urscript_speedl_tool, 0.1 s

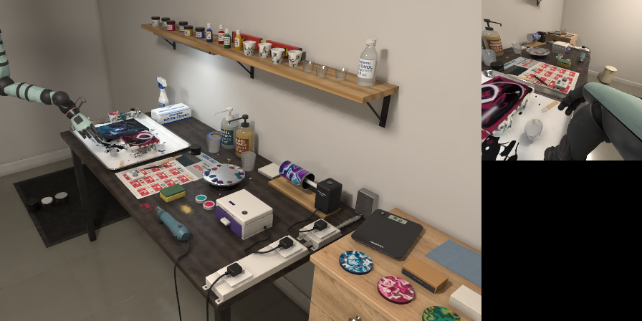R -701 838 1847, 34 90 26, 60 0 -80, 65, tips 15 7 124, 24 87 126, 5 87 125, -11 40 66, -27 38 60. Base. Camera 959, 0 46 89, 100 -1 0

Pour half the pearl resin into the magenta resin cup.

speedl(in_tool([0.050, 0.040, 0.090, 0.00, 0.00, 0.00]), a=5)
rq_move(97)
set_thumb([0.000, 0.021, 0.000])
set_index([0.000, 0.000, 0.000])
set_middle([0.000, -0.010, 0.000])
set_ring([0.000, 0.000, 0.000])
set_little([0.000, 0.000, 0.000])
set_base([0.000, 0.000, 0.00])
